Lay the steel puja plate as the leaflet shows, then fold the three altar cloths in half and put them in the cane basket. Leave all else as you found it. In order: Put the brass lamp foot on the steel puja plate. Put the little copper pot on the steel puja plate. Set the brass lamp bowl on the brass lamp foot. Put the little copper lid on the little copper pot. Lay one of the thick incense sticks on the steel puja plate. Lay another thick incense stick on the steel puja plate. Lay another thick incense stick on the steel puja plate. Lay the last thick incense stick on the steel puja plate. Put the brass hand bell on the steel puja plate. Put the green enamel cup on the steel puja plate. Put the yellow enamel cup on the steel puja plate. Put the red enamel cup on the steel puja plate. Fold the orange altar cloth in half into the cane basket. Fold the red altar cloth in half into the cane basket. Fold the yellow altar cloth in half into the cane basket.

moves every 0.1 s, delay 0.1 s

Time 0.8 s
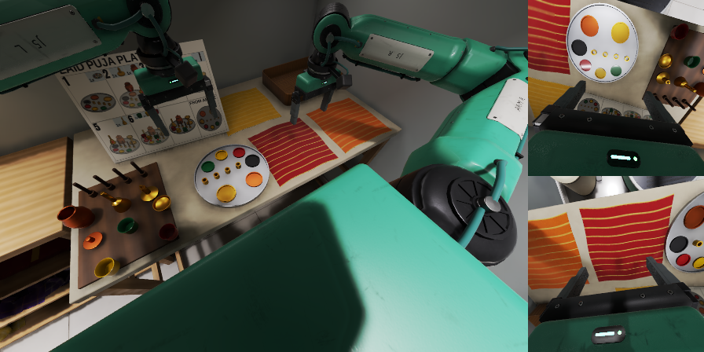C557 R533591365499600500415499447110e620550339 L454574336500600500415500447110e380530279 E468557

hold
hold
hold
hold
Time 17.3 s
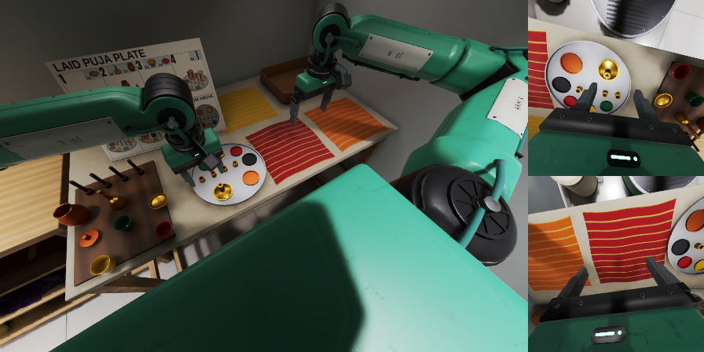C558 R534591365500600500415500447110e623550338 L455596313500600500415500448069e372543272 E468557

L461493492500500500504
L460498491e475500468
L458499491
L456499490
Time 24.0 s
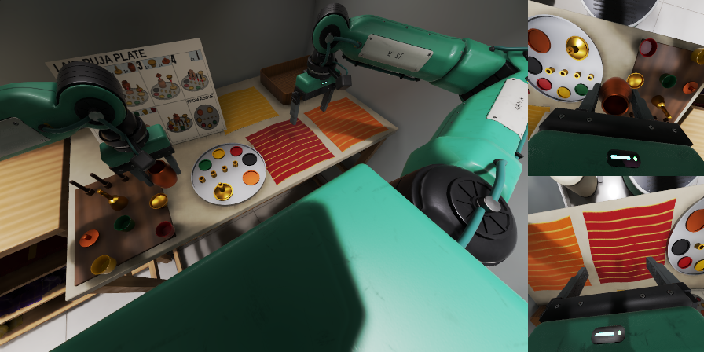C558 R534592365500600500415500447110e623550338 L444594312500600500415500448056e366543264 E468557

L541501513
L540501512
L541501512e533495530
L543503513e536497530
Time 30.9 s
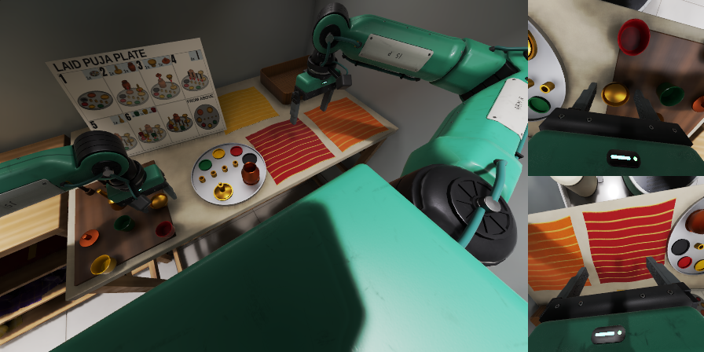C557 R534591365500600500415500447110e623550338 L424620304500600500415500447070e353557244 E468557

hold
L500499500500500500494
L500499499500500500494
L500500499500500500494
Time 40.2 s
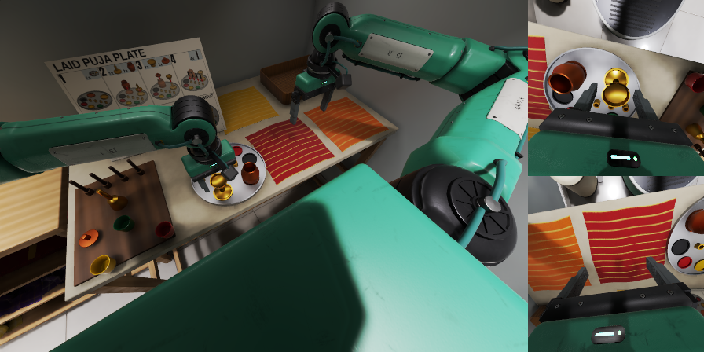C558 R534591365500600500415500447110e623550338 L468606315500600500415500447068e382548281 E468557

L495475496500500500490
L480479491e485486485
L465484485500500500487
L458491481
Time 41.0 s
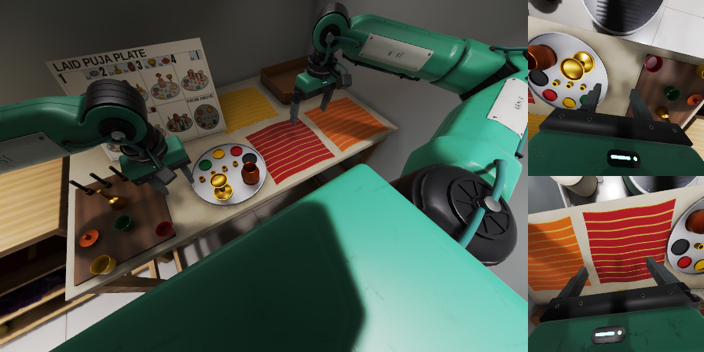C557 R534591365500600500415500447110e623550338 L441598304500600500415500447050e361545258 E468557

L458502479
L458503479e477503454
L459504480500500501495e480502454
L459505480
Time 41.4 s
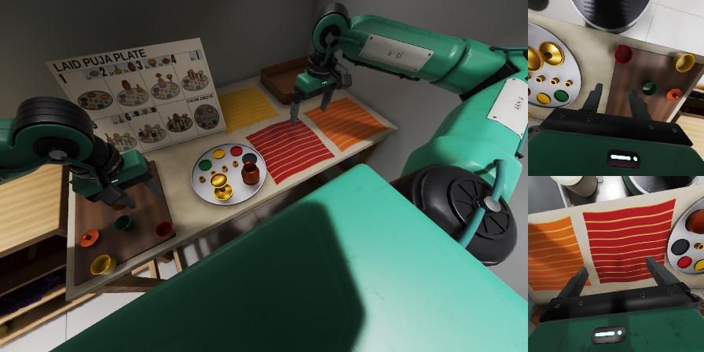C557 R534591365500600500415500447110e623550338 L423599295500600500415500447045e351546238 E468557

L459506480
L460506481500500500500
L460507482500500500496
L461507482
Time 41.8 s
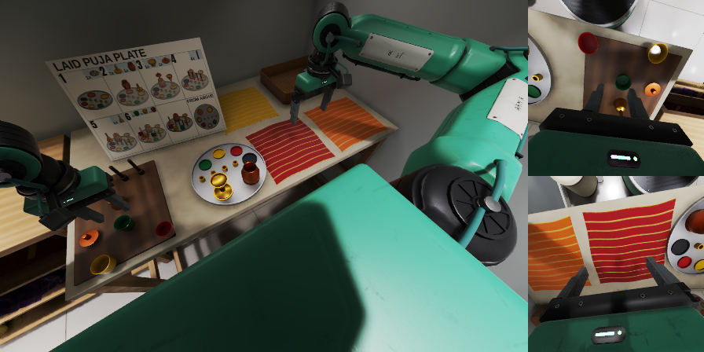C557 R534591365500600500415500447110e623550338 L406602287500600500415500448041e345550217 E468557

L462509483500500500497e496504457
L463511484
L464514486
L471518489
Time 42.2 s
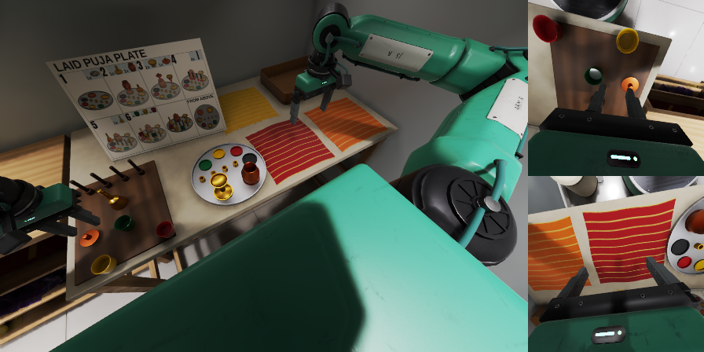C557 R534591365500600500415500447110e623550338 L389608280501600500415501448038e344553199 E468557

L480520493
L490518497
L498514499500500501497
L501507499
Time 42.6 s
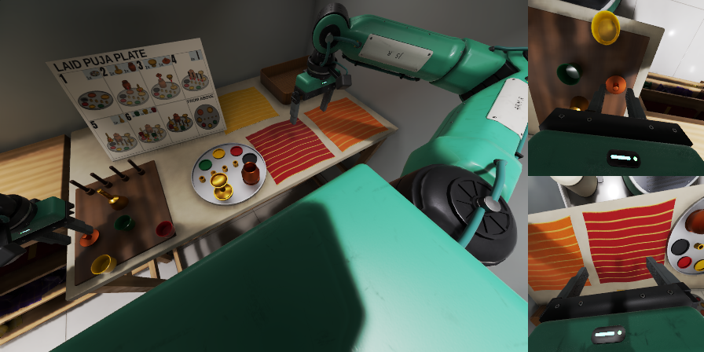C557 R534591365500600500415500447110e623550338 L384616279500600500415500448035e345556195 E468557

L501502499
hold
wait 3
L500502499500500500494
L500505500
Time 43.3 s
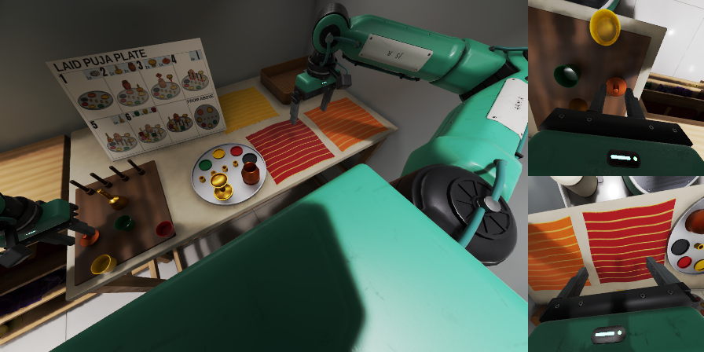C557 R534591365500600500415500447110e623550338 L384617278500600500415500448032e345556195 E468557

L501507500500500500494
L501506500501500500494
L500503499501500500496
hold
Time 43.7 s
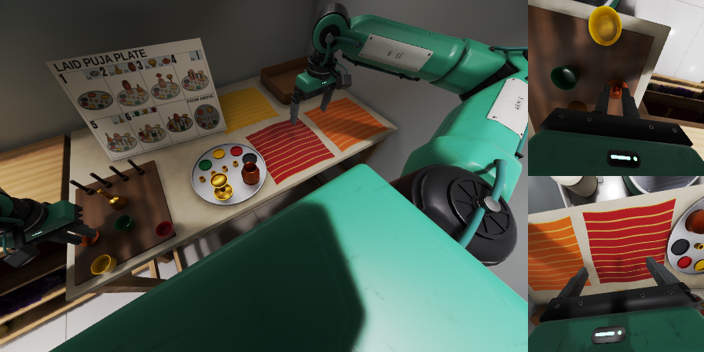C557 R534591365500600500415500447110e623550338 L384620279500600500415500448022e345557195 E468557

hold
L500499499500500500494
hold
L500499500500500500495
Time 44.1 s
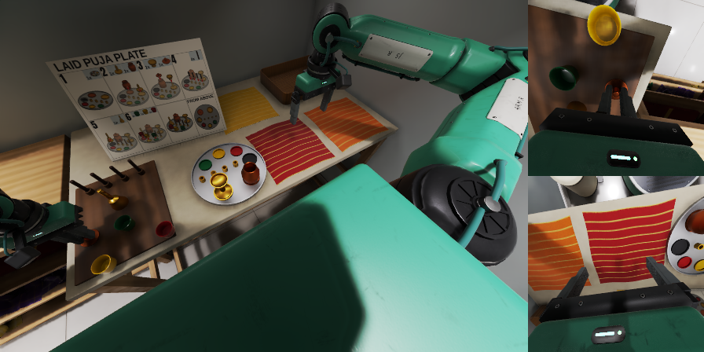C557 R534591365500600500415500447110e623550338 L384620279500600500415500448016e345557195 E468557

hold
L501499499500500500496
hold
hold
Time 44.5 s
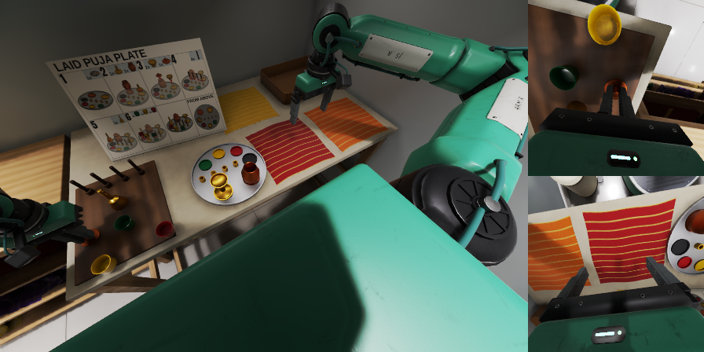C557 R534591365500600500415500447110e623550338 L384619279500600500415500448011e345557195 E468557

hold
L500492499
L500483499
L501476500
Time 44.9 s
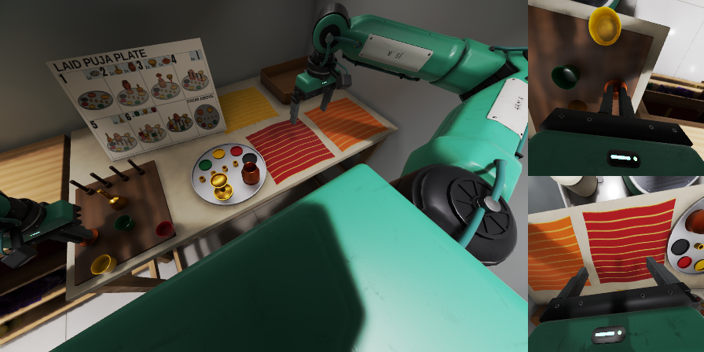C557 R534591365500600500415500447110e623550338 L384616279500600500415500448011e345556195 E468557

Re499499501 L504472501e500488504
L515471504
L527472508
L536477511
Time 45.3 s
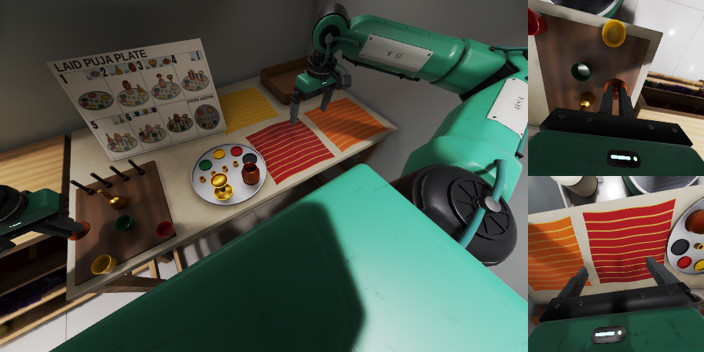C557 R534592365500600500415500447110e623550338 L390604281500600500415500448011e344552200 E468557

L540482514
L540488514e503492543
L538493514e505491542
L537495514
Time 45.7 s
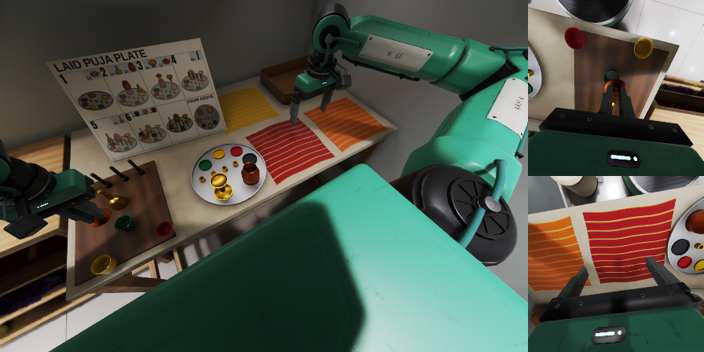C557 R534592365500600500415500447110e623550338 L409599288500600500415500448011e346548218 E468557

L538496514
L538496514
L539496515
L539496516e518492545
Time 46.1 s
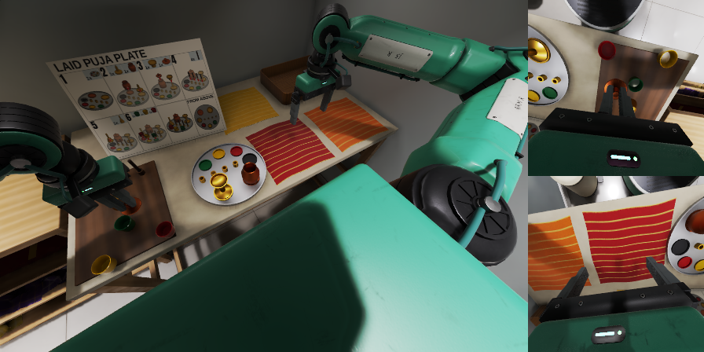C557 R534592365500600500415500447110e623550338 L426597295500600500415500448011e351546238 E468557

L539496516
L539496516
L539497517
L539498517
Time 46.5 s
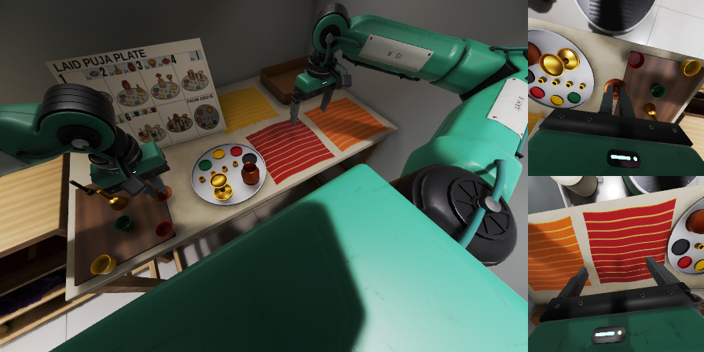C557 R534591365500600500415500447110e623550338 L443596303500600500415500448011e361543257 E468557

L539498517
L539498518e530495536
L539498518
L538499518
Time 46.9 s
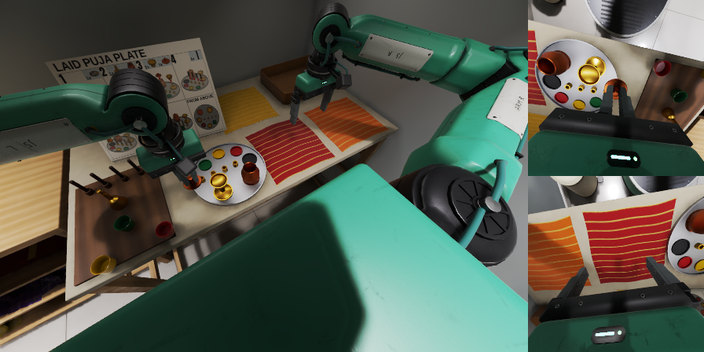C558 R534591365500600500415500447110e623550338 L460595311500600500415500448011e374541273 E468557

L537499519
L537500521
L538501521
L539503521
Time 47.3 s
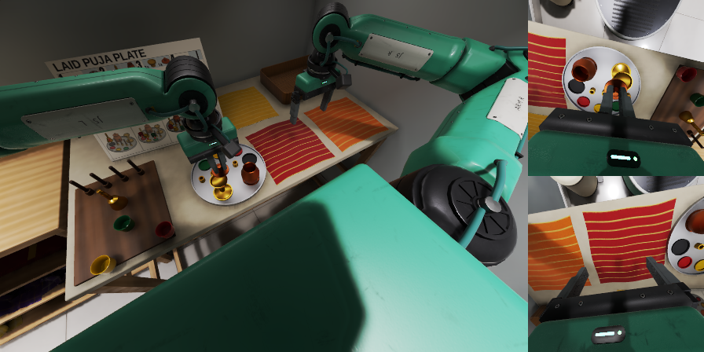C558 R534591365500600500415500447110e623550338 L475596320500600500415500448011e389541285 E468557

L537505520500500500504
L528508516
L518510510
L509511505
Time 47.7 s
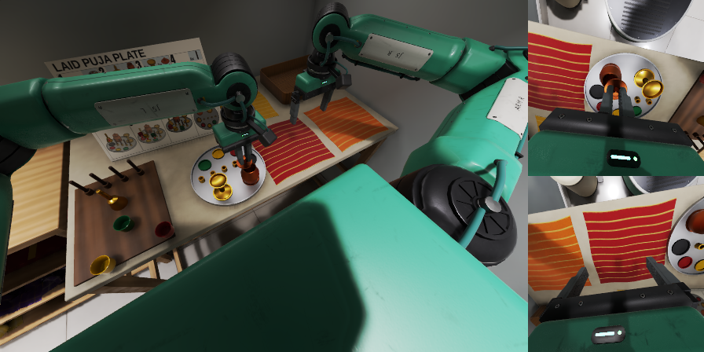C558 R534591365500600500415500447110e622550338 L487599327500600499415499448011e402543293 E468557

L505511502
L502507500
hold
hold
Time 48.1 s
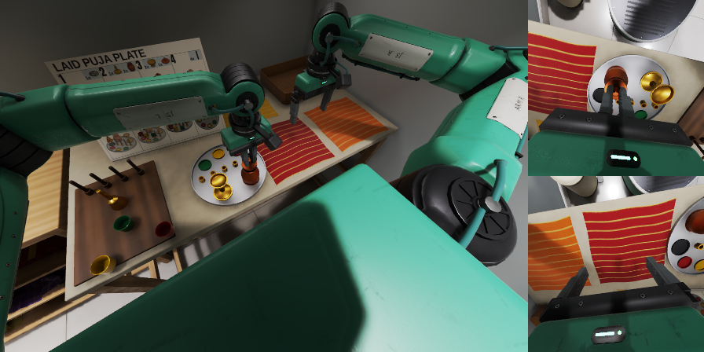C558 R534591365500600500415500447110e623550338 L489603328500600500415500448011e403544294 E468557

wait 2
L500501499
L499503500
L499503499
L499503499
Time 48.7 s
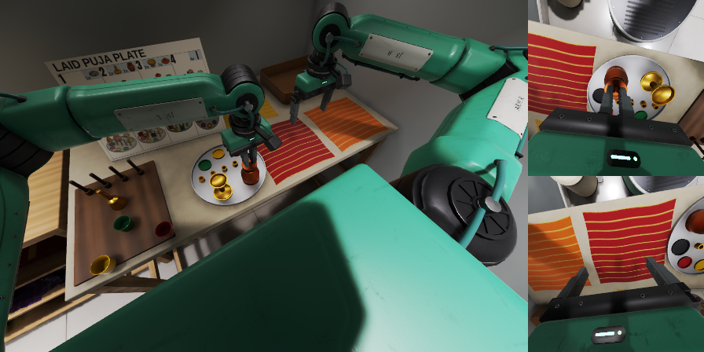C558 R534591365500600500415500447110e623550338 L489604328500600500415500448011e403545294 E468557

hold
hold
hold
L500500499
L500502499
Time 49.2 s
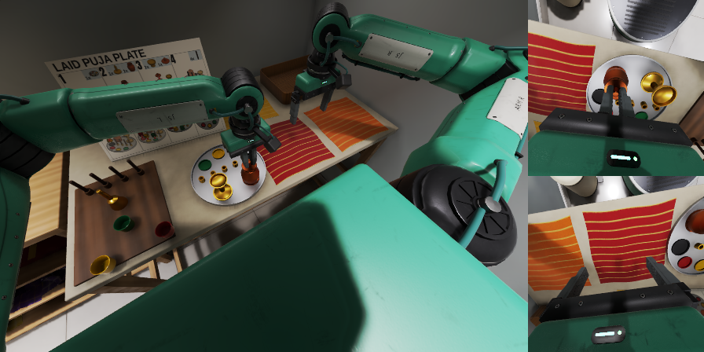C558 R534591365500600500415500447110e623550338 L489605328500600500415500448011e403546294 E468557

L500503499
L500503499
L500503498
L499503498
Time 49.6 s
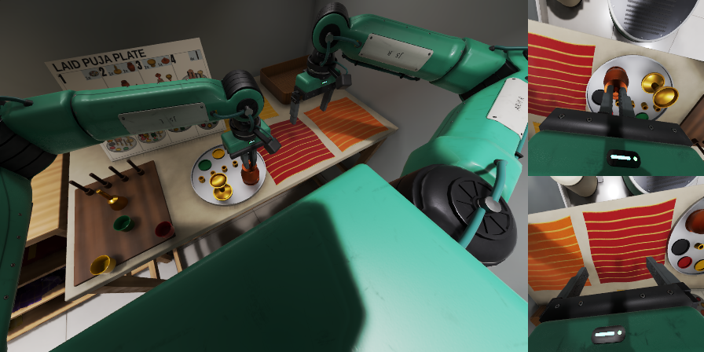C558 R534591365500600500415500447110e623550338 L489606328500600500415500448011e403547294 E468557

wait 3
L500501499
L500502499
L500503499
L500504499
hold
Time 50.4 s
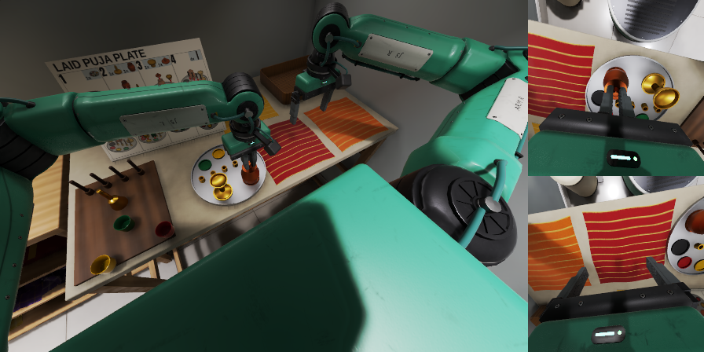C557 R534591365500600500415500447110e623550338 L489607328500600500415500448011e403547294 E468557

hold
hold
L500502499500500500490
L500500499500500500519
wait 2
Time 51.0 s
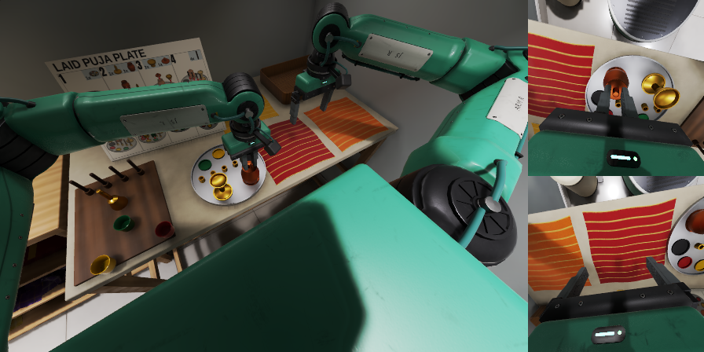C558 R534591365500600500415500447110e623550338 L489607328500600500415500448030e403547294 E468557

hold
hold
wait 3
L499491499
L498483499
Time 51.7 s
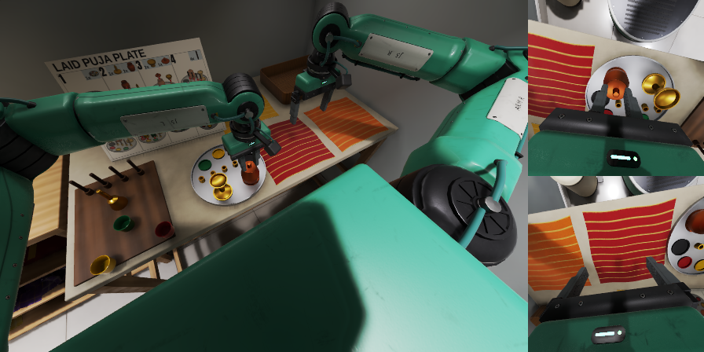C558 R534591365500600500415500447110e623550338 L489605328500600500415500448030e403546294 E468557

L494479501
L487480503
L472484507
L460488510
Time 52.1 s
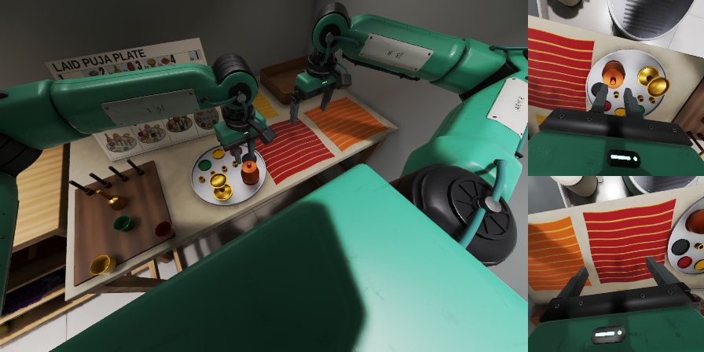C558 R534591365500600500415500447110e622550338 L482598330500600500415500448030e398542291 E468557

L456493508
L458498505
L459500502e474498482
L459500500e473499480
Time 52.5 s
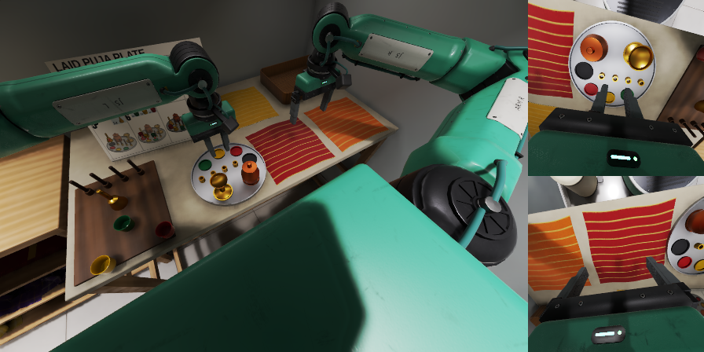C558 R534591365500600500415500447110e623550338 L462597333500600500415500448030e386542283 E468557

L457499499
L456500498
L456500497
L456500496
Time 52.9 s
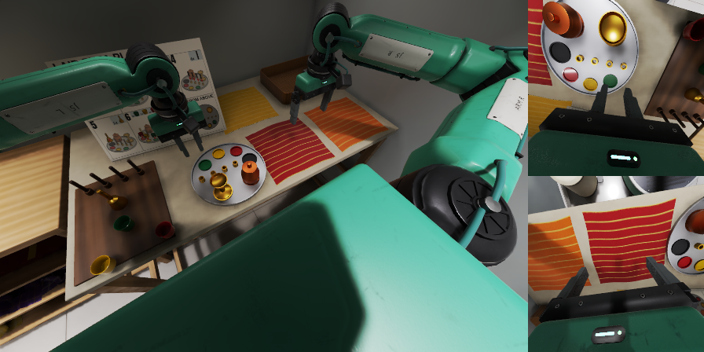C558 R534591365500600500415500447110e623550338 L443597333500600500415500448030e374543273 E468557

L455500496
L456500496
L457500497
L457500497
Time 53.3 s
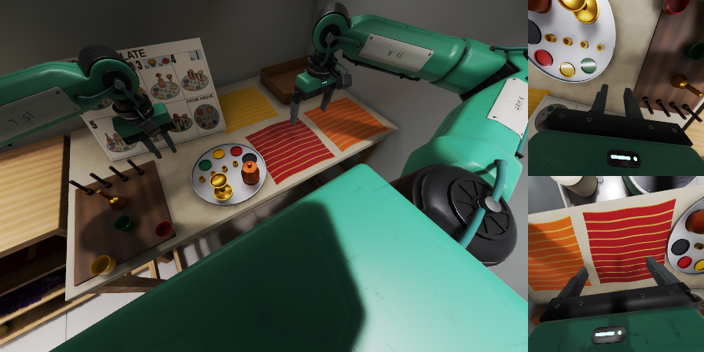C558 R534591365500600500415500447110e623550338 L426597332500600500415500448030e364545262 E468557

L459501497
L460502498
L462503499e489500482
L463505501
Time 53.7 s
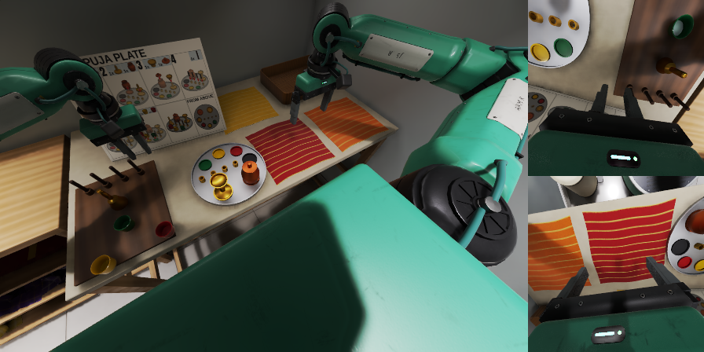C557 R534591365500600500415500447110e623550338 L406599331500600500415500448030e358546253 E468557

L468515502
L474526502
L485529501501500500500
L494527500
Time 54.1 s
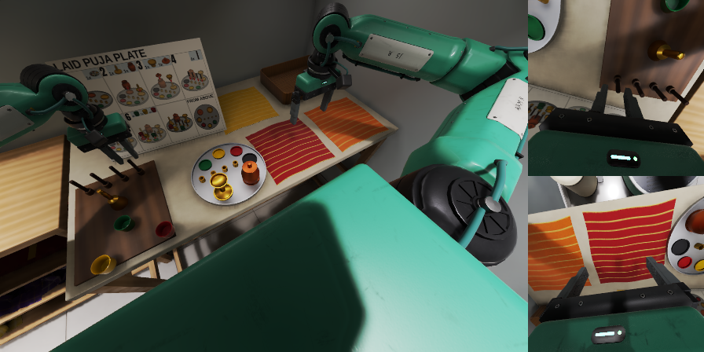C558 R535591365500600500415500447110e623550338 L397610332500600500415500448030e356551249 E468557

L500521499
L501515499
L500507499
L500502499
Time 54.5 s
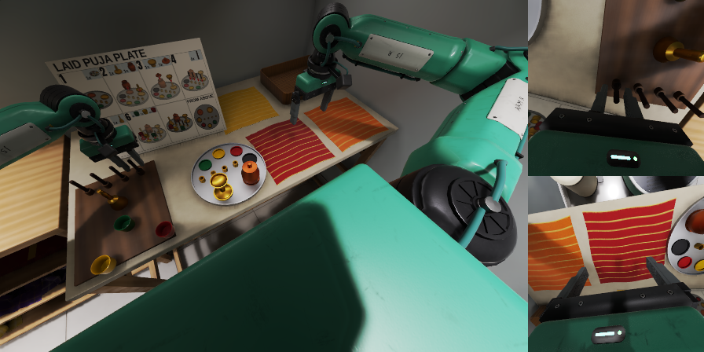C558 R535591365500600500415500447110e623550338 L397615332500600500415500448030e356554249 E468557

hold
hold
L501499497500500500496
L501499496
L500499497500500500496
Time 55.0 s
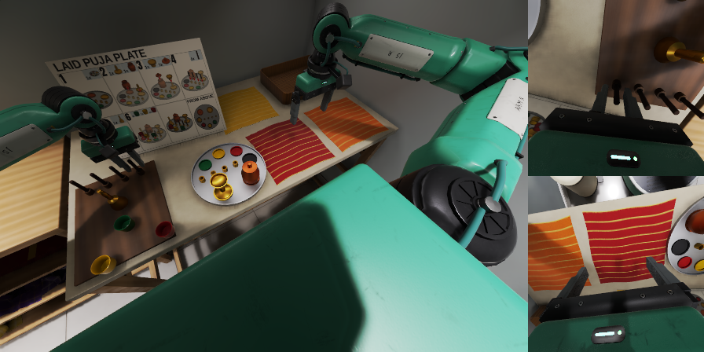C558 R535591365500600500415500447110e623550338 L397615332500600500415500448026e355554249 E468557

hold
L500499499500500500496
hold
L500500499500500500496
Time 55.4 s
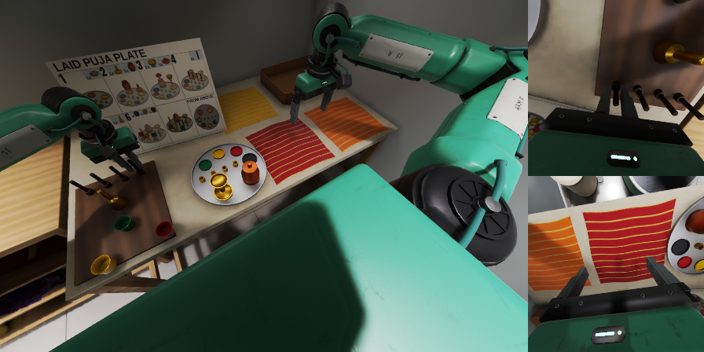C558 R535591365500600500415500447110e623550338 L397615332500600500415500448018e355554249 E468557

hold
L500499499500500500496
hold
L500499499500500500497
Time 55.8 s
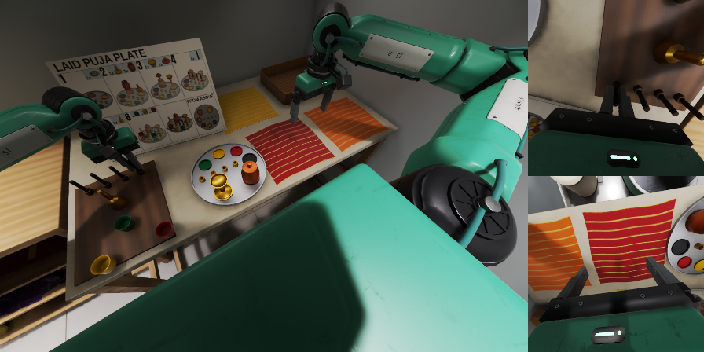C557 R535591365500600500415500447110e623550338 L398615332500600500415500448010e355554249 E468557

hold
hold
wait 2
L500492499
L500484499
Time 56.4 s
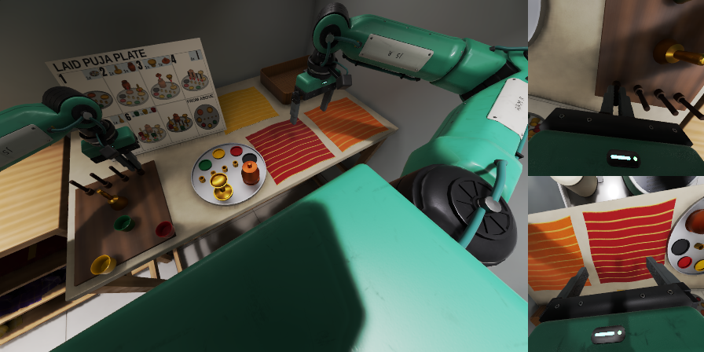C558 R535591365500600500415500447110e623550338 L398614332500600500415499448009e356554249 E468557

L502478499
L507476499
L522478501
L536482504
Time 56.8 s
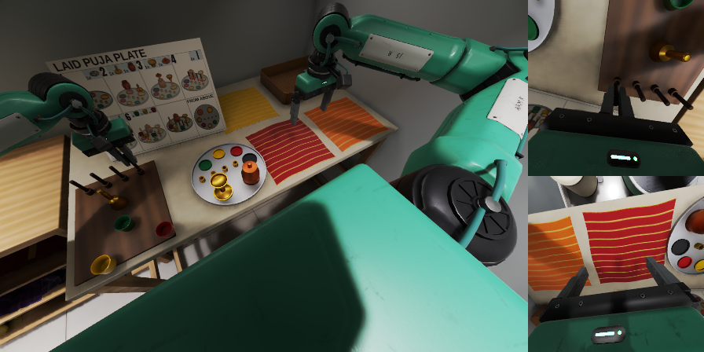C557 R535591365500600500415500447110e623550338 L402605332500600500415500448009e357550251 E468557

L541489505
L540496504e514496522
L539499503e515497522
L540500503e516498522
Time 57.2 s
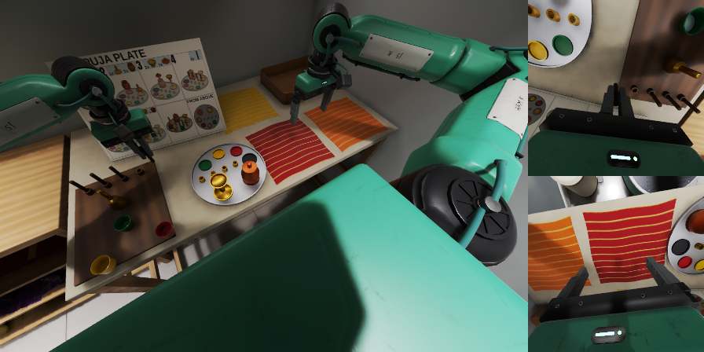C558 R534592365500600500415500447110e623550338 L420603335500600500415499448009e363547261 E468557

L541500504
L541500504
L542500504
L542500504
